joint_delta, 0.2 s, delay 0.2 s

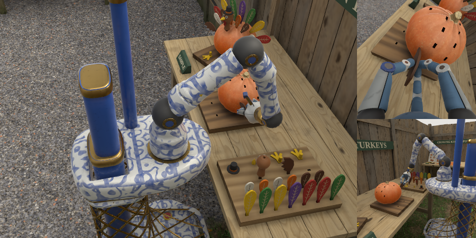R joints 6 41 2 122 73 59 -67, 435 179 151, -2 84 -54, 100 0 -3, 6, tips 0 -13 146, 7 7 144, -7 7 145. Torso joints 516. Base. Camera -124 -958 1230, 16 72 -68, 98 -22 0

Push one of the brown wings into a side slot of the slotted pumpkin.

R520486484497467525512530t500485500i515507501m485507501 B500500500
